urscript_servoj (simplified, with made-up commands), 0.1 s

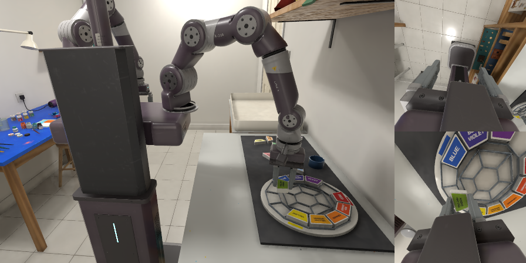R joints 114 34 37 88 1 22 -101, -91 -538 905, 1 0 -100, -24 -97 0, 36. L joints -22 14 23 118 0 25 22, 342 71 1023, 0 0 -100, 0 -100 0, 94. Torso joints 794. Base. Camera -718 -346 1342, 92 12 -38, 11 -99 -4
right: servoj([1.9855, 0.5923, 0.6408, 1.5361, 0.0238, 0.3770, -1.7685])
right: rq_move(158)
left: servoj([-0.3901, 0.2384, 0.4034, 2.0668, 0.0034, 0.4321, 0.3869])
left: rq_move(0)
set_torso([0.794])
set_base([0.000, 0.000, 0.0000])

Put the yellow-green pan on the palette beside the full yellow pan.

right: servoj([2.0501, 0.6165, 0.6296, 1.5058, 0.0128, 0.3984, -2.2153])
right: rq_move(185)
left: servoj([-0.3905, 0.2384, 0.4035, 2.0668, 0.0026, 0.4317, 0.3880])
set_base([0.000, 0.000, -0.0001])
